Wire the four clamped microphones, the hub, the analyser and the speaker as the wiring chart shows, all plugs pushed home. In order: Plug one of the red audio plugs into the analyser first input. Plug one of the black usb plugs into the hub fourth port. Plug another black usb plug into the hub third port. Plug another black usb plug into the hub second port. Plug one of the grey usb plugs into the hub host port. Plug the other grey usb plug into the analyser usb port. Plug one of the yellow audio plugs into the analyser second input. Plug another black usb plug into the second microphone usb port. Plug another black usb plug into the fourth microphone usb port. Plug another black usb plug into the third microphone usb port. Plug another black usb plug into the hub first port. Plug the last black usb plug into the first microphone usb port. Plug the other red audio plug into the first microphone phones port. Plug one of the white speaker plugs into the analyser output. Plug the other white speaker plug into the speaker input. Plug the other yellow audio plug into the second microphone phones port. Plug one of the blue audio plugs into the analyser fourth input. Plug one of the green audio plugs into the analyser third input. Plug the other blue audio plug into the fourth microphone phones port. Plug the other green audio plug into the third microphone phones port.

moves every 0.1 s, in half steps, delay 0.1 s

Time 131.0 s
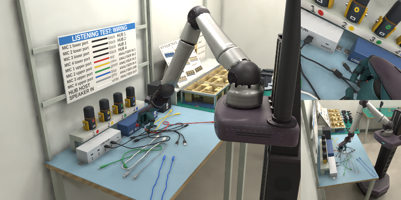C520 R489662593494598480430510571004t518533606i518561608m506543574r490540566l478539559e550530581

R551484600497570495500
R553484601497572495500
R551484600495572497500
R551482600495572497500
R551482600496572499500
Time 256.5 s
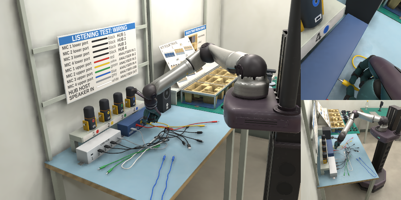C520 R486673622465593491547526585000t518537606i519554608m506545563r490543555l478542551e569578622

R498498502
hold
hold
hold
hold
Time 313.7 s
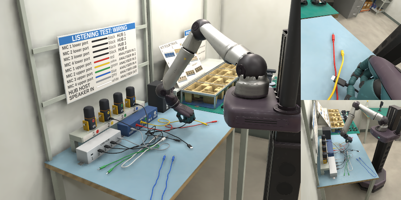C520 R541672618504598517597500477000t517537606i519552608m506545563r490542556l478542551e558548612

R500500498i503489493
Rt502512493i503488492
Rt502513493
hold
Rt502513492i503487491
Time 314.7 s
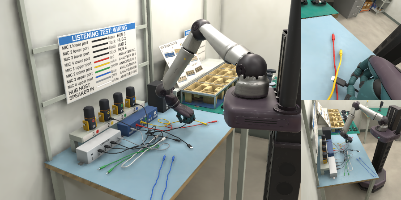C520 R541672618504598517597500477000t517538607i519552609m506545563r490543556l478542551e558548612

Ri503485490
Ri503485489
Rt502516490
Rt503517490i504484489
hold
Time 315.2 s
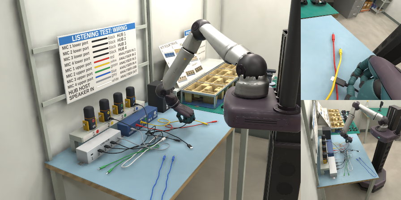C520 R541672618504598517597500477000t517538607i519552609m506545563r490543556l478542551e558548612

hold
hold
hold
hold
hold
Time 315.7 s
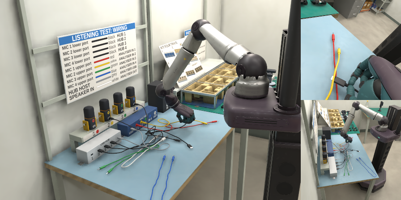C520 R541672618504598517597500477000t517538607i519552609m506545563r490543556l478542551e558548612

hold
hold
hold
hold
hold
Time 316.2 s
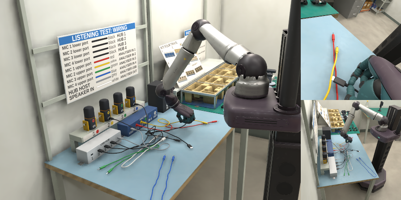C520 R541672618504598517597500477000t517538607i519552609m506545563r490543556l478542551e558548612

hold
hold
hold
hold
hold
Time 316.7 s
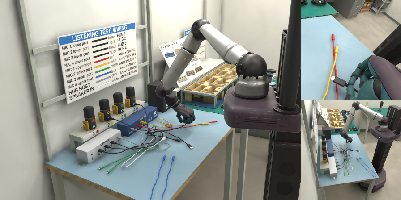C520 R541672618504598517597500477000t517538607i519552609m506545563r490543556l478542551e558548612

hold
hold
hold
hold
hold
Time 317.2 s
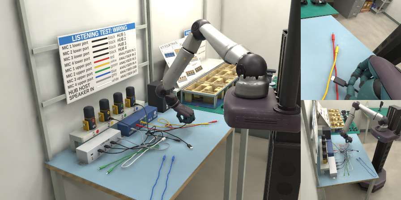C520 R541672618504598517597500477000t517538607i519552609m506545563r490543556l478542551e558548612

hold
hold
R500502498
R499516494
R498532491
R496542489
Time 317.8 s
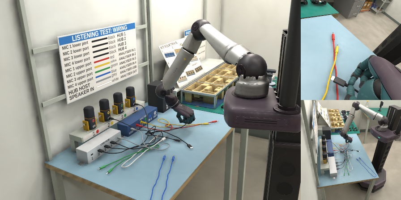C520 R541673618504598517597500477000t517538607i519552609m506545563r490543556l478542551e558549612

R496542489t503517489i504484488
R498530491t502512492i502490491m500500502r500499502l500499501
Rt501502497i500501496m500499507r500498506l501497503
Rt501495499i499509498m500500508l501498507
Rt500493500i498510500m500500506
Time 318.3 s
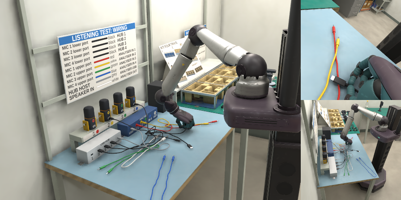C520 R540680616504598517597500477000t517538606i520553608m506544565r490541558l478540553e555554613

Rt500493501r500500502l500500504
Rm500500502r500500502
Rt500499500i499500500m500500502r500500502l500500501
Ri500499500r500500502
R500500500m500500501r500500502
R500502500m500499501r500500502
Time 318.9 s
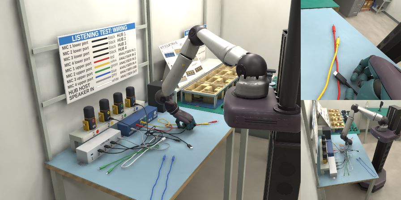C520 R540680616504598517597500477007t518531606i518562608m506544573r490540565l478539559e555555613

R500504498
R502506498
hold
hold
hold
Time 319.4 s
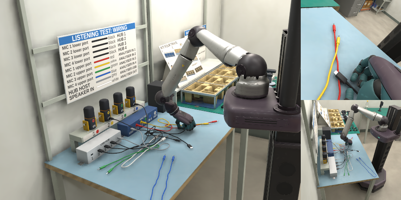C520 R540681616504598517597500477006t518531606i518562608m507543574r490540566l478539559e555556613

hold
hold
R503500507
R506500511
R506500511
hold
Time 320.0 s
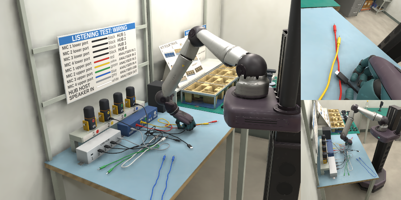C520 R540681617504598517597500477006t518531606i518562608m507543574r490540566l478539559e555556613

hold
hold
Rt500505500i501495500
hold
Ri500495500
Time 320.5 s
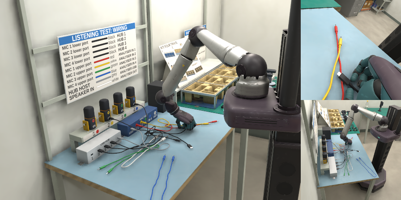C520 R540681618504598517597500477005t518532606i518561608m507543574r490540566l478539559e555556613

Ri500495500
Rt500496500i500495500
Ri501495500
Rt500502499i500497499
Rt501510496i502494495m500500498r500500498l501500498
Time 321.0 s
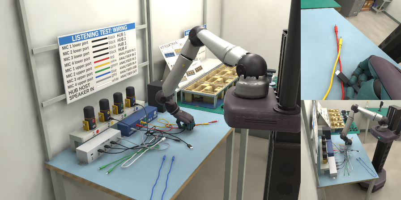C520 R540681618504598517597500477000t518533606i519552608m507543574r490540566l478539559e555556613

Rt502516493i503489492m500500497r500500497
Rm500500497r500500497l501501497
Rt501510496i501491495m500500497r500500497
Rm500500497r500500497l500500498
R502496498m500500497r500500497l500500498
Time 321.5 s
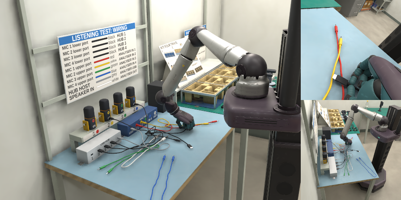C520 R540681618504598517597500477000t517538605i519552607m507543570r490540562l479540556e555556613

R502494498t502510495i502490494m500500497r500500497l500500498
R502486500
R500478500m500500497r500501497l500501498
R500464500
R500452498
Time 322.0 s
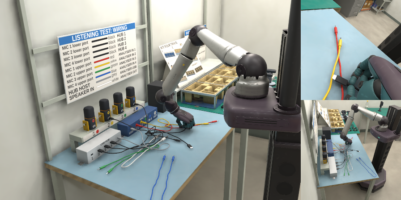C520 R540679618504598517597500477000t517538606i519552607m507543566r490541558l479540553e556554613

R502452498m500501498r499501499l500501499
hold
R502484498
Rm500501500r500501499
hold
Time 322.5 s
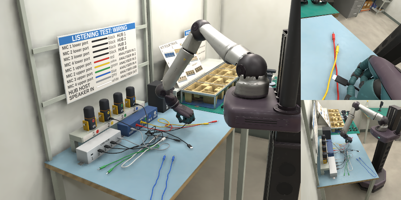C520 R540672618504598517597500477000t517538606i519552607m507544563r490542557l478542551e558548612

hold
R487482493500494500500
R470464486500488500500
R450438477500482500500
R432420472500476500500
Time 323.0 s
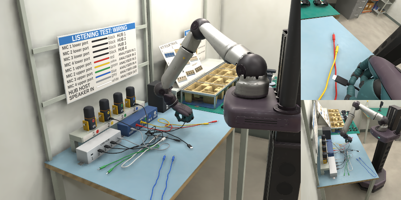C520 R536668617503598517598500482000t517538606i519552608m507545563r490543556l478542551e556545610

R415404466500468500500
R401396463500460500500
R388406467504450503500t502511494i503489493
R379426473505440505500t502512494
R379456483509434508500t502513493i503488492
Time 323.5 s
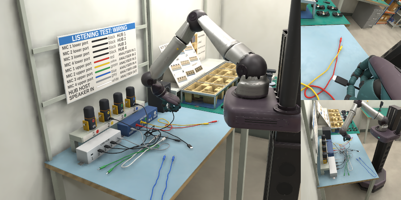C520 R519651611498598518600501506000t517538606i519552607m507545563r490543556l478542551e552536602

R383480492510430510500i503487492
R388500499510430512500t502514492i503487491
R393510504509428514500t502515491i503486490
R398516508507432514500
R407516507505436513500
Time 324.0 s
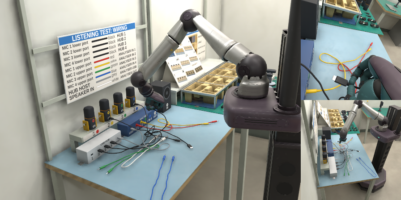C520 R492648610480596518582506556000t517538606i519552607m507545563r490543556l478542551e542536594

R419514508503444513500
R433512507503452513500
R448510506502462511500
R462506504500472508500
R477504503501482504500
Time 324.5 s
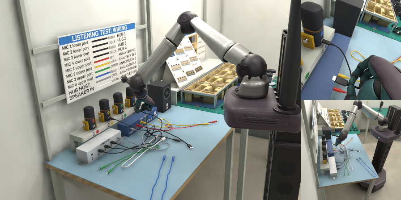C520 R479651611469594512561510579000t517538605i519552607m507545563r490543556l478542551e540537593

hold
hold
hold
R502498498500500502500
hold
hold
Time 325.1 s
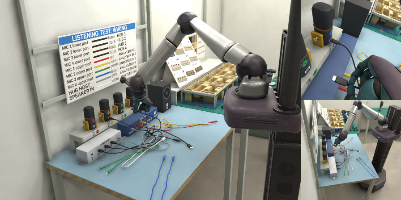C520 R476651611467594511556510582000t517538605i519552607m507545563r490543556l478542551e540537593

hold
R498496502495502493500
R493494507491506484500
R483496513485508474500
R474500519482510470500
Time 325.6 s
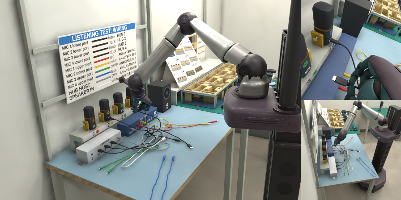C520 R476651612471595509558510581000t517538605i519552607m507545563r490543556l478542551e540538594

R462508525481510472500
R457518528486508477500
R462522527491504486500
R469522520
R483512515
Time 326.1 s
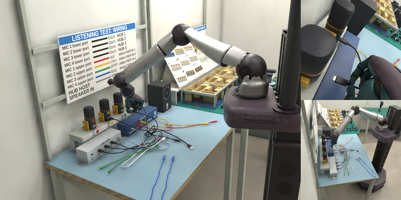C520 R469654617488599500564508577000t517538605i519552607m507545563r490543556l478542551e533550594

R493506507
hold
hold
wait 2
R498498500
R496498501498500502500
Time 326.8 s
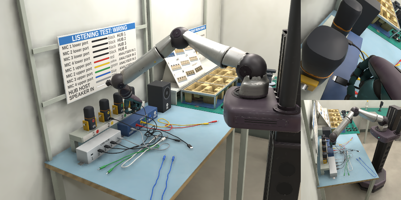C520 R467655618488599499564508577000t517538605i519552607m507545563r490543556l478542551e532553593

R493498503
R493498505
R493498505
R493498505
R495498505
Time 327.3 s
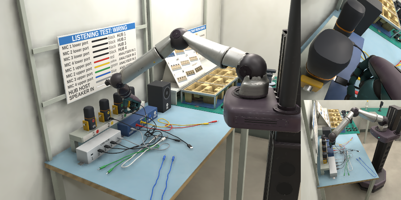C520 R465655619488599498564509577000t517538605i519552607m507545563r490543556l478542551e531554593

R495498503
R495498503
R495498505
hold
R497498504
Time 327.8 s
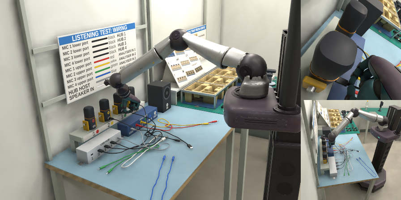C520 R464655619488599498564509577000t517538605i519552608m507545563r490543556l478542551e531556593

R502498498
hold
hold
hold
hold
hold
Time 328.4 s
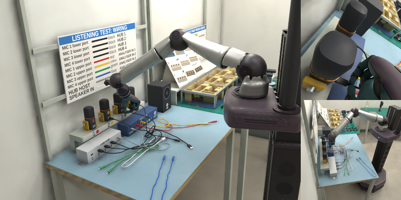C520 R464655619487599498564509577000t517538605i519552607m507545563r490543556l478542551e531555593

R500498502500494502500t503516491i503484489
R497496504500486502500t503516490
R495496505499482504500
R491496506
R488498508500492502500
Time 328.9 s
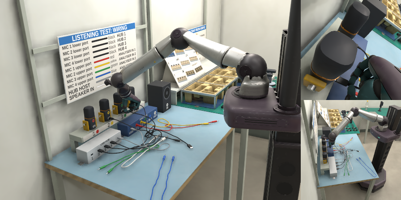C520 R464655620486599497558510580000t516539605i519552608m507545563r490543556l478542551e532554594

R486498509
R484498509
R482496509
R482496507
hold
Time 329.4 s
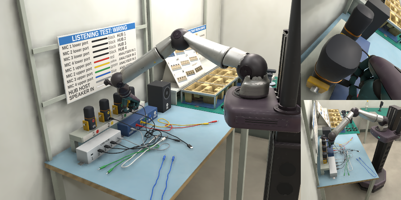C520 R463655621486599497557511581000t514539605i519552608m507545563r490543556l478542551e532555594

R487496503
hold
hold
hold
R491496502
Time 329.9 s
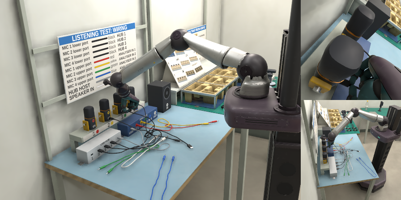C520 R462655621486599497557511581000t514539605i519553608m507545563r490543556l478542551e531556594

R494496499500496500500
R495494495
R493494496
R490494500
R487496503
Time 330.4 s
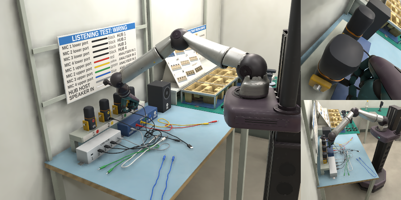C520 R462654621487599497556510582000t515539604i519553608m507545563r490543556l478542551e531555594

R485496505
Ri504482487
R487496505502498502500
R487496505
hold
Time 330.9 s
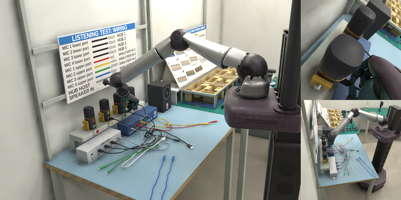C520 R462655621486599497556510582000t514540604i519553609m507545563r490543556l478542551e531556594

hold
R493496503
R500498500t505515492i504483487
R502498500t505510495i503488491m500500502r500499502l500499501
Rt503501500i500500497m500499503r500498506l501497503
Rt502494502i499508499m499499509l501498507
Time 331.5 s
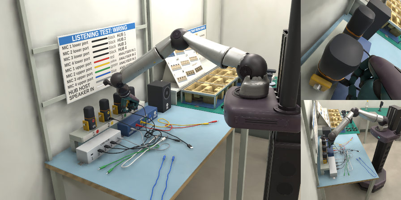C520 R462655621486599497556510582000t515539605i519553609m507545564r490542557l478541552e532555594

Rt502493502i499509499m500499506
Rt502492502i499508500m500500503r500500502l500500504
Ri500503500m500500502r500500502
Rt501499500r500500502l500500501
R505496497t500501500i500499500m500500502r500500502
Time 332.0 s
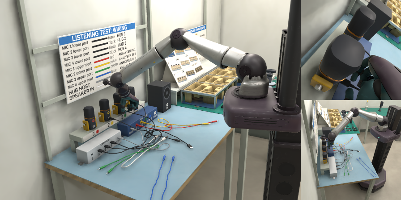C520 R462655621486599497555510583008t518531607i518563608m506544571r490541563l479539559e532555594

R512488490m500500502r500500502
R521478480500498500500t499499500i499501500
R525472456500490500500i500501500
R523472429500480500500m500500501
R508486400502468500500
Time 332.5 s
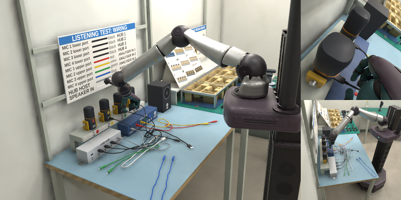C520 R464652618486599497554510583008t518531607i518563608m506544574r490540566l478539559e533551594

R493500376502456502500
R478514359504448503500
R470520351504442503500
R466524348504442503500
R464526348501440504500
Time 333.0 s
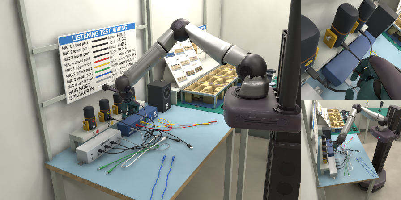C520 R462652594486599495527509596008t517530607i518564608m506543574r490540566l478539559e531544587

R464526348501440504500
R466526348501440504500
R466526350501440504500
R465526352501442504500
R468526361499446506500
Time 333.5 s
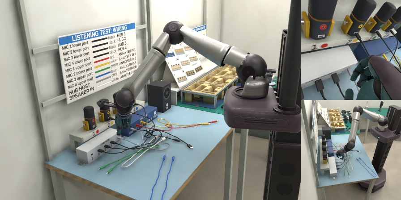C520 R454658560487599490482508598008t517530607i518564608m506543574r490540566l478539559e522546573

R471530374499450504500
R476536397499460504500
R482542421499468504500
R490544449500480502500
R495540473500488502500
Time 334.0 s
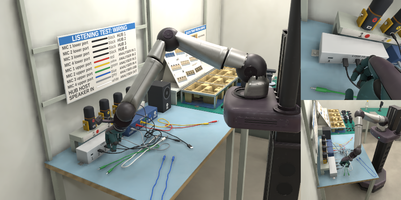C520 R449665539489598487455507589008t517530607i518564608m506543574r490540566l478539559e517551565

R500528490
hold
hold
hold
hold
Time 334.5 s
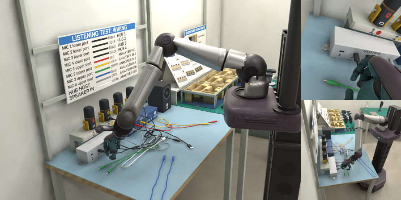C520 R448670535489598486450507586008t517530607i518564608m506543574r490540566l478539559e515555563

hold
R502498502
R501496504
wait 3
R493510496
R482524490498502500500
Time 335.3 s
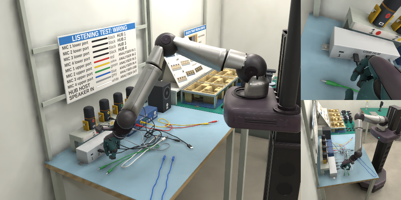C520 R448670535489598486450507586008t517530607i518564608m506543574r490540566l478539559e515555563

R473538484
R469544483
R476544487500502502500
R487538493
R496526497e495532497
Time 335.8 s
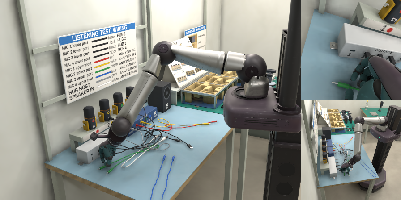C520 R442678532489598485451507587008t517530607i518564608m506543574r490540566l478539559e512563560

R500514500e498520502
hold
hold
R502500500
Rt500505500i500495500
hold
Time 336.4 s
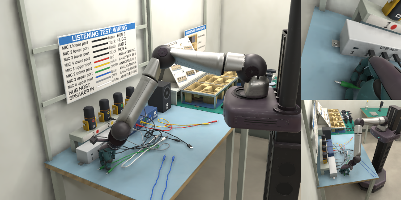C520 R442681532488598485451507587008t517530607i518564608m506543574r490540566l478539559e511567559

Ri500495500
Ri500495500
Rt500501500i500501500
Rt500499500i500499500
Rt501504497i501494497m500500499r500500499
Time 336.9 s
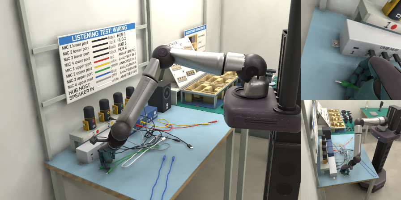C520 R442681532488598485451507587000t517535607i518557608m506543574r490540566l478539559e511567559

Rt502511493i503487493m500500497r500500497l501500497
Rt502516490i503484490m500500497
R502494500m500500497r500500497
R502488500t501516491i503484490m500500497r500500497l500500498
R502480500m500500497l500500498
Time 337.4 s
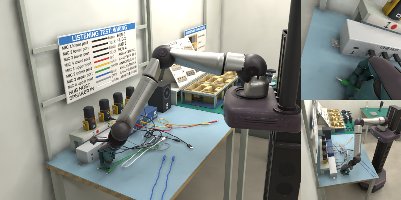C520 R442680532488598485451507587000t519537605i519555607m507544570r490540562l479539556e511566559

R502470500m500500497r500500497l500501498
R502458502m500500497l501501498
R502450502m500500497r500501497l500501498
R502458502
Rm500500497l500501498
